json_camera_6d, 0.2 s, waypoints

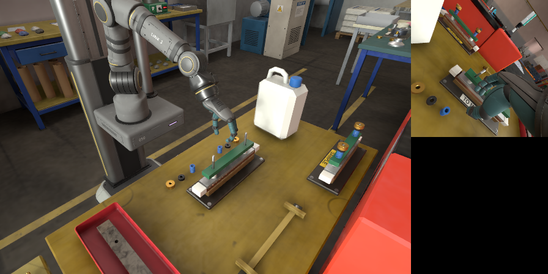R 52 -7 691, 0 81 59, 71 41 -57, 35, tips 12 16 104, 20 63 105, 5 63 105. Base. Camera 497, 0 -81 -59
{"arm": {"position": [0.052, -0.007, 0.691], "rotation": [0.699, -0.423, 0.576, 0.715, 0.411, -0.566], "gripper": 0.035, "thumb": [0.012, 0.016, 0.104], "index": [0.020, 0.063, 0.105], "middle": [0.005, 0.063, 0.105]}, "base": [0.000, 0.000, 0.000]}

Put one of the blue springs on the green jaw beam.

{"arm": {"position": [0.046, 0.001, 0.734], "rotation": [0.694, -0.424, 0.582, 0.720, 0.413, -0.557], "gripper": 0.035, "thumb": [0.012, 0.015, 0.104], "index": [0.020, 0.063, 0.105], "middle": [0.005, 0.063, 0.105]}, "base": [0.000, 0.000, 0.000]}
